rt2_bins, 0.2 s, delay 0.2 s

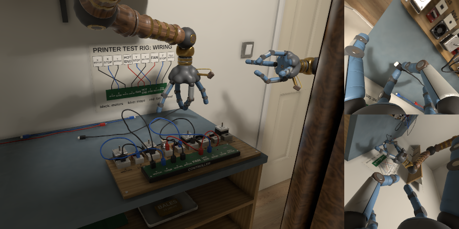R 582 -441 254, 33 94 0, 0 0 100, 24, tips 0 -22 179, 146 0 157, 0 22 179, -144 0 159. L 686 -129 94, 1 0 -100, -100 0 -1, 10, tips 0 14 178, 119 0 176, 0 -15 178, -117 0 177. Base. Camera -177 386 451, 82 -44 -37, -47 -88 1

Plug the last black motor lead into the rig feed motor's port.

0 128 128 128 128 128 128 223 128 128 128 128 128 128 128 128 128 128 128 128 117 102 159 128 128 128 255 128 128 128 128 128 128 128 128 128 128 128 128 128 128 128
